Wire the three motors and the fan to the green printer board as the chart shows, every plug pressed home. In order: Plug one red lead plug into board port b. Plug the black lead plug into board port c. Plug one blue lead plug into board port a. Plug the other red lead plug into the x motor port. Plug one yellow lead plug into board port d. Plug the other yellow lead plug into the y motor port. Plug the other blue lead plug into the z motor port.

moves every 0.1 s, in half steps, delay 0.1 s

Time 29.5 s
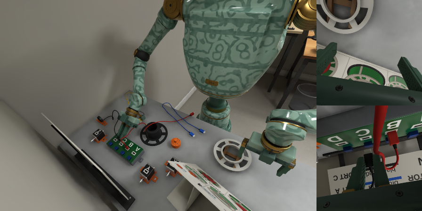C543 R430657360449556434579500439014e464595463 L573641312500600501580500440110e644577318

R496518495
R499516498
R500512500
R500508500
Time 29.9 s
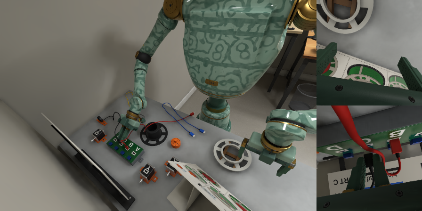C543 R429661359449556435579500439014e466598460 L573641312500600501580500440110e644577318

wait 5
R500498500
hold
hold
hold
R501502502
R501504502
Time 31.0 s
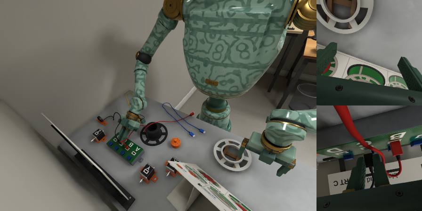C543 R429662358449556435579500439014e466598459 L573641312500600501580500440110e644577318

R501508502
R501510502e500500494
R500516500
R498518501
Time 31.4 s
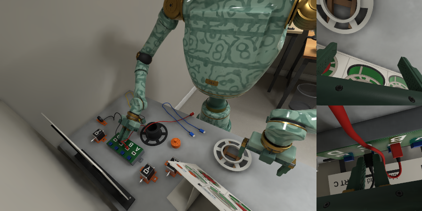C543 R429662359449555434579500439014e467598459 L573641312500600501580500440110e644577318

R498522501
R498524501
hold
hold
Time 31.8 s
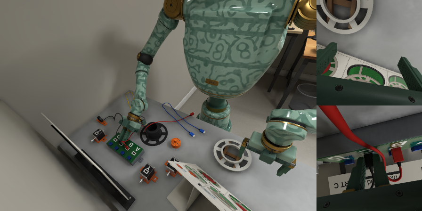C543 R429664359448554434579500439014e468599458 L573641312500600501580500440110e644577318

R498510501
R498504501
R498500501
R498498501
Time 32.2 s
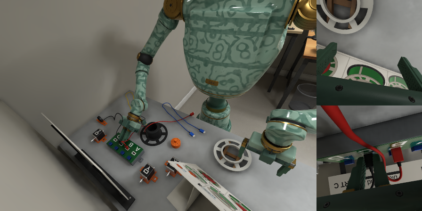C543 R429664359448555434579500439014e468599459 L573641312500600501580500440110e644577318

R498496501
hold
hold
R500496500501500502510
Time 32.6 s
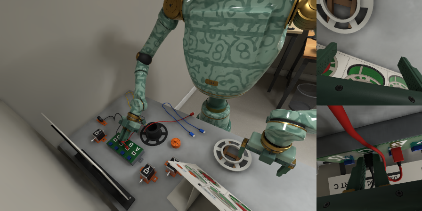C543 R429664359449556435579500439014e467599458 L573641312500600501580500440110e644577318

R498496501501500502509
hold
hold
R502500499
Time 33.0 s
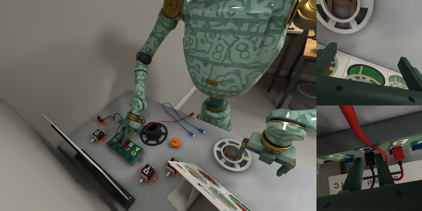C543 R429664359449556435579501439023e467598458 L572641312500600501580500440110e644577318

hold
hold
hold
R518486521
R536470543
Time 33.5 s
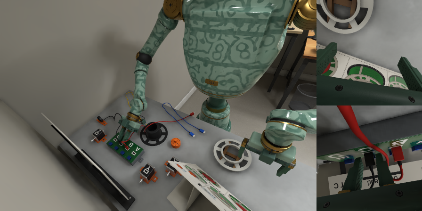C543 R429664359449556435579501439023e467598458 L573641312500600501580500440110e644577318

R547448559
R550430560497500497500e485464578
R538422536490502485500e475456557
R521420500483506470508e470456530
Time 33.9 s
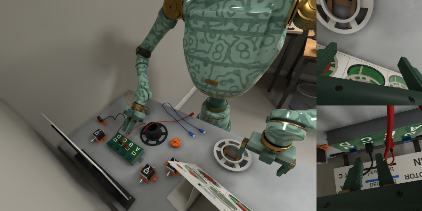C543 R438654370449556435579500439023e465594473 L573641312500600501580500440110e644577318

R511432460478510456500
R514442433478510448500
R537454429478510446500
R563466442481512446500
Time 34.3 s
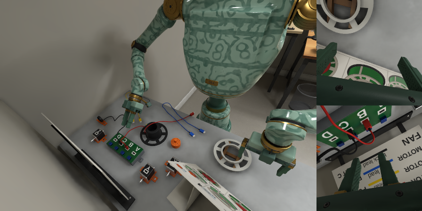C543 R441639364462559429570469436031e460588473 L573641312500600501580500440110e644577318

R585478458484512443500
R594490476485512445500
R600502489488512445500e523524499
R600508497491512445500
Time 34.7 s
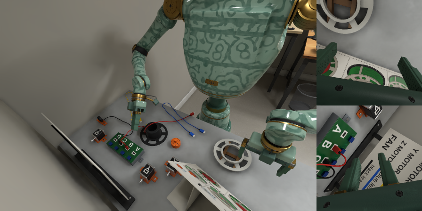C543 R458635354480562424544437437031e462592468 L573641312500600501580500440110e644577318

R599512506494512443500
R598516511496512443500
R597520516499512443500
R596522521501512442500
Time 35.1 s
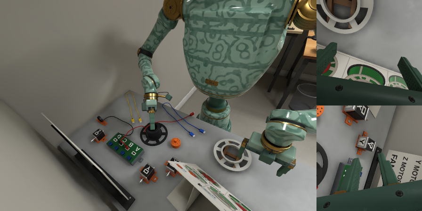C543 R476637354497562422513423438031e469598470 L572641312500600501580500440110e644577318

R594524525502512443500
R593526529505510444500
R589528532508510444500
R589530535511510444500
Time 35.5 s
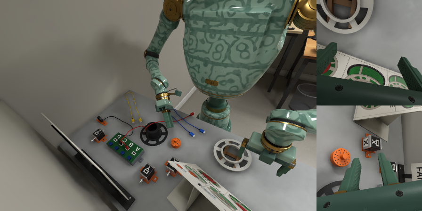C543 R499642360518560422470428437031e477603474 L573641312500600501580500440110e644577318

R587532539515510443500
R584534541518510443500e513500515
R580536545519508445500
R577538548520508446500
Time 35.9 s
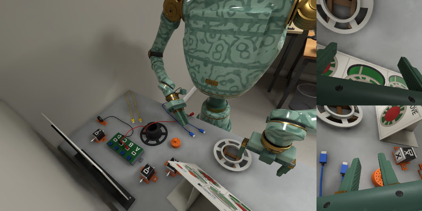C543 R516648366534557425443449435031e483604479 L573641312500600501580500440110e644577318

R570542546522508448500
R563546541523506449500
R539550522516504466500
R518550500508502485500
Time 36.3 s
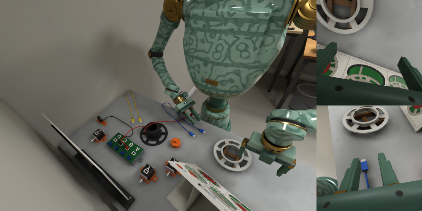C543 R533659377554550432425491435031e483604479 L573641312500600501580500440110e644577318

R508532494503500495500
hold
hold
hold
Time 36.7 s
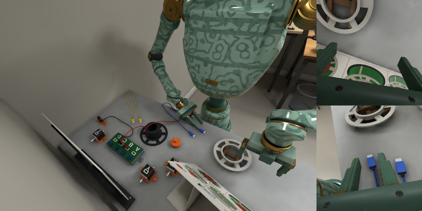C543 R536665377557548433424499435031e482605475 L573641312500600501580500440110e644577318

R506508492500492500500
R516516482502484499500
R516520482503486500500
R509522489501490502500
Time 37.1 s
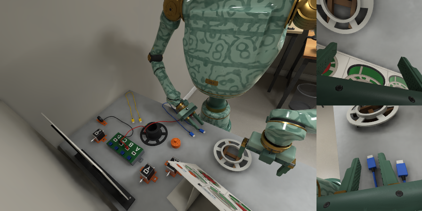C543 R537667376559548435426499432031e482606471 L573641312500600501580500440110e644577318

R505520496
R502516499
R500512500
R500510500
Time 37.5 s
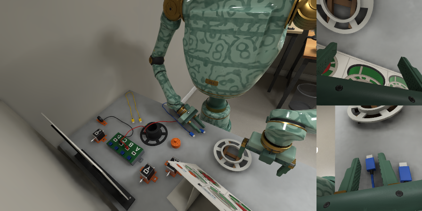C543 R539671373563549440431500428031e484608467 L573641312500600501580500440110e644577318

hold
hold
R498500501
hold
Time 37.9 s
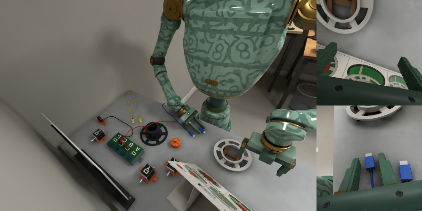C543 R539673373563549440431500428031e485609467 L573641312500600501580500440110e644577318

R500500500
R500500500500500500468
hold
hold
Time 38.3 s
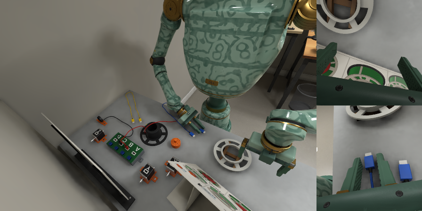C543 R539673373563549440431500428015e485609467 L573641312500600501580500440110e644577318

hold
hold
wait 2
R501468502
R500434500498498504500
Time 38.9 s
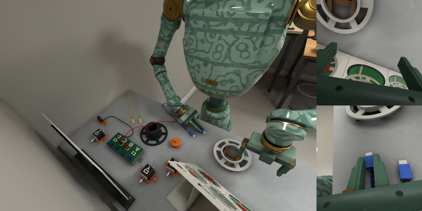C543 R539672373563549440431500428015e485609467 L573641312500600501580500440110e644577318

R496412495494494515500e460476515
R493400488489492525500e482486523
R487392485487490534500
R480386483485490538500
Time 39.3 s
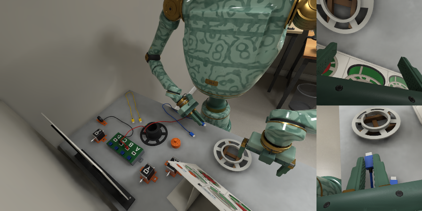C543 R538656372560553439434490426014e479605470 L572641312501600501580500440110e644577318

R476382481488488539500
R474382478489488540500
R471384475489486540500
R468384475491484539500
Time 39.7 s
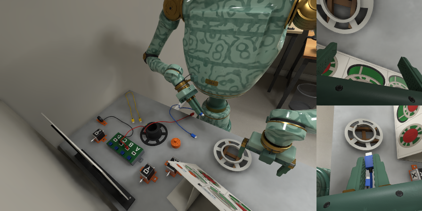C543 R533631369548563438446465423014e476603468 L573641312500600501580500440110e644577318

R464388473494482539500
R457390471495482538500
R449396464497482539500
R440402459497482539500
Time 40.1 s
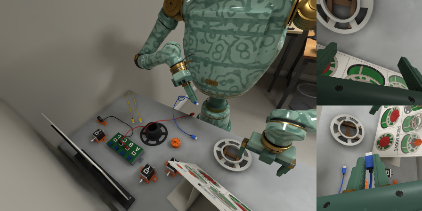C543 R523604362534572439470447421014e465597450 L573641312500600501580500440110e644577318

R427414454498480538500
R415426449500480537500
R402452446501480538500
R391484445501480538500
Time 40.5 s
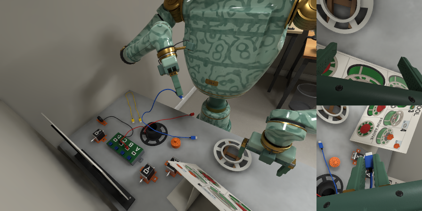C543 R507587352521579442498441419014e453580433 L573641312500600501580500440110e644577318

R389520449501480538500e496492501
R393548457502478537500e506514508
R404572466504478536500
R413588474505480537500
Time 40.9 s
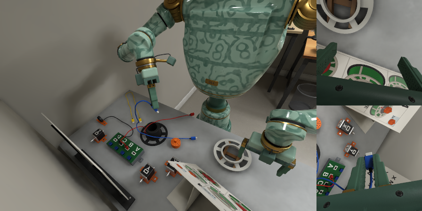C543 R484592341507584446527446420014e451575431 L572641312500600501580500440110e644577318

R422600482505480537500
R429606490507478536500
R435612497510478536500
R443616504511478535500
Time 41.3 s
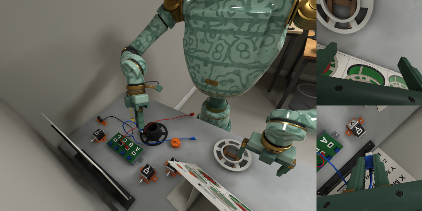C543 R467613337493587451552461424014e454581434 L573641312500600501580500440110e644577318

R451618510511478535500
R457622518513476534500
R464622525515476534500
R469618531517478533500
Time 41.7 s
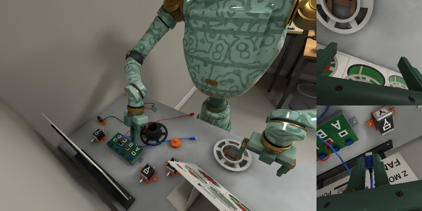C543 R456638339479588457571483431014e458587436 L573641312500600501580500440110e644577318

R469600529512482524500
R468570524506490513500
R477538516
R492516509
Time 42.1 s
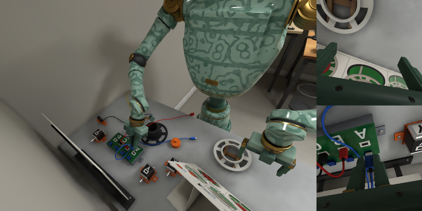C543 R449656345470587461579500439014e461591437 L573641312500600501580500440110e644577318

hold
hold
hold
hold
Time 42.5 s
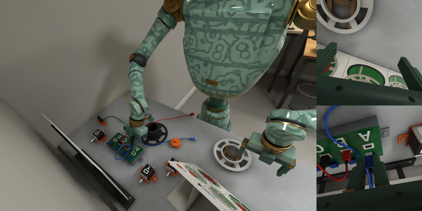C543 R449657345470587461579500439014e461592438 L573641312500600501580500440110e644577318

hold
hold
hold
hold
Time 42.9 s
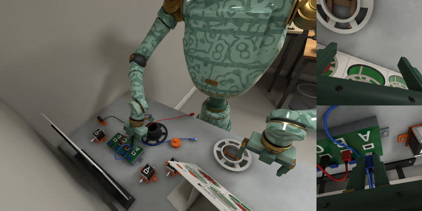C543 R449657345470587461579500439014e461592438 L573641312500600501580500440110e644577318

R500500500
hold
hold
hold
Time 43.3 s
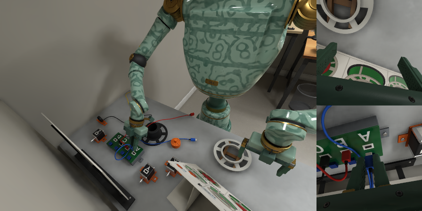C543 R449658345470587461579500439014e461592438 L573641312500600501580500440110e644577318

hold
hold
R499508498500498503500
R498518494
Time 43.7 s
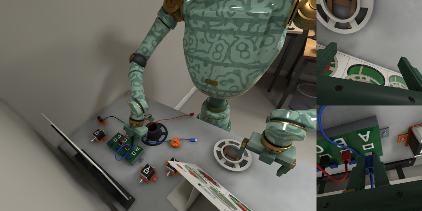C543 R449658345470587461579500439014e461592438 L573641312500600501580500440110e644577318

R496520495
R499516498
hold
hold
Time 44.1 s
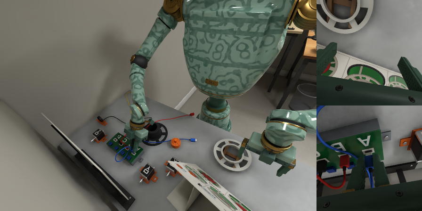C543 R448662344470587461580501439014e463593436 L572641312500600501580500440110e644577318

hold
R498502501
R498506501
R498508501
R498510501e497498497
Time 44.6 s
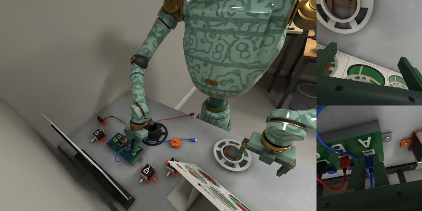C543 R448662344470587461580501439014e463593436 L573641312500600501580500440110e644577318

R500514503
R500520503
R498526501
R498528501
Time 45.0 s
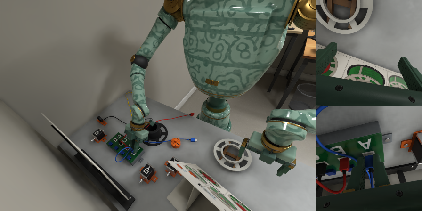C543 R448663344469586460580500439014e463593436 L573641312500600501580500440110e644577318

hold
hold
R500512503
R500504503
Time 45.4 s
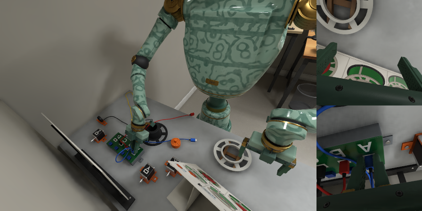C543 R448665344469586460580501439014e464593435 L573641312500600501580500440110e644577318

R498500501
R498496501
hold
hold
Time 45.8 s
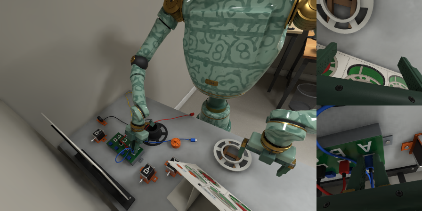C543 R448664344470587461580500440014e463593435 L572641312500600501580500440110e644577318

R498496501500500500510
R500496503500500500509
hold
hold
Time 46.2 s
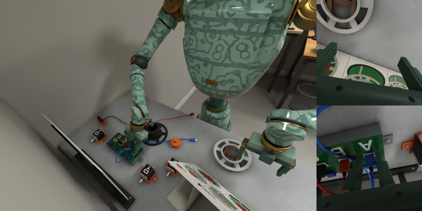C543 R448664344470587461580500440023e463593435 L573641312500600501580500440110e644577318

R500500500
hold
hold
R512476514
R523450528
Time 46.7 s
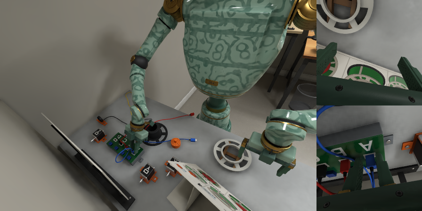C543 R448664345470587461580500439023e463593436 L573641312500600501580500440110e644577318

R529424538502500499500
R536414543504502492500
R559432552511506475500e474474535
R584458563516512460508e479480528
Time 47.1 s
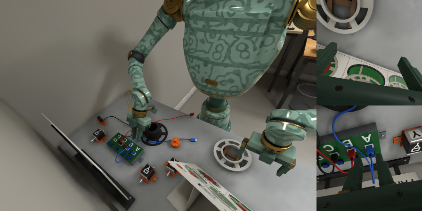C543 R455648353473589462579498438023e458590444 L573641312500600501580500440110e644577318

R599480571521516454500e489488525
R606494576524516454500
R606502576525516455500
R604508577528516456500
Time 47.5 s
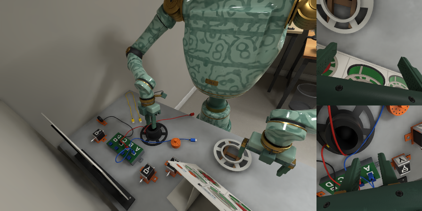C543 R473644366496597475570485430031e456587450 L572641312500600501580500440110e644577318

R606510576531516456500
R606512576532516457500
R604516577533516459500
R603518576533516459500
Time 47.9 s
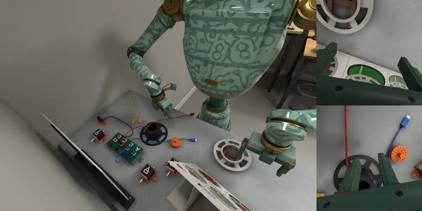C543 R495647381525597494555481419031e457588454 L572641312500600501580500440110e644577318

R603522576535516460500
R600528573537514463500
R589542566540514464500e535536507
R579554557537512466500
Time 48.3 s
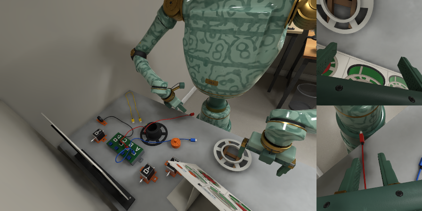C543 R518653399553584515540491409031e460592457 L573641312500600501580500440110e644577318

R551556536526508478500
R524552516
R509532505503500497500
hold
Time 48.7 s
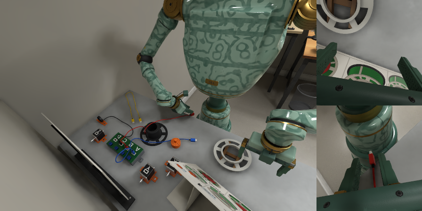C543 R528664405564573524535501406031e468599456 L573641312500600501580500440110e644577318

hold
hold
R508512504
R518522506498502501500
R518526506
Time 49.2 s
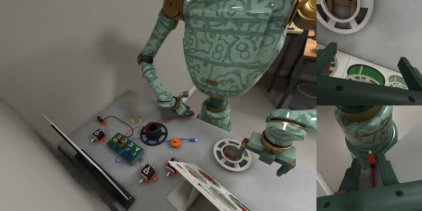C543 R528666405565572524535500406031e469600456 L572641312500600501580500440110e644577318

R510522502
R504520502
R501516502
R500514500
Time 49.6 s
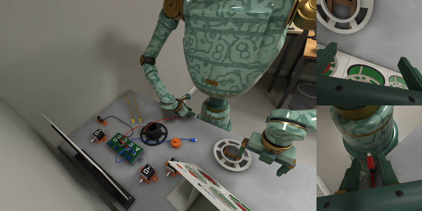C543 R531671406564573524534500406031e472602456 L573641312500600501580500440110e644577318

R500510500
hold
hold
hold
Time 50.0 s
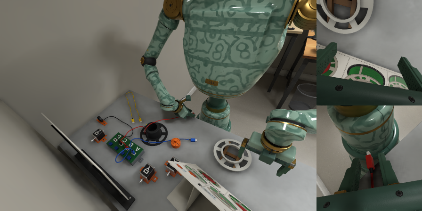C543 R531673406564573524534500406031e473603456 L573641312500600501580500440110e644577318

R500500500500500500468
hold
hold
hold
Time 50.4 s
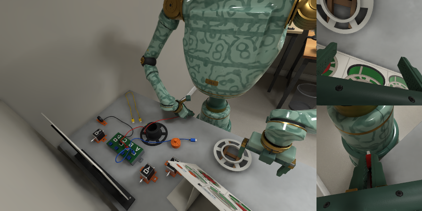C543 R531673406564573524534500406009e473603456 L573641312500600501580500440110e644577318

hold
hold
R500468500497498500500
R499436498494496500500
R495406494483488499500
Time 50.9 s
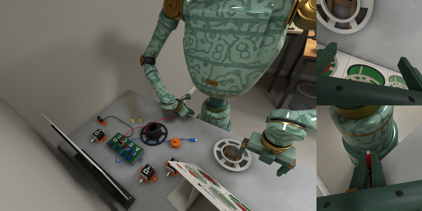C543 R531669406564573523535498406009e472602457 L573641312500600501580500440110e644577318

R491388486472478495500e462468514
R489380481465474493500
R486378478464472494500
R484378477463472497500
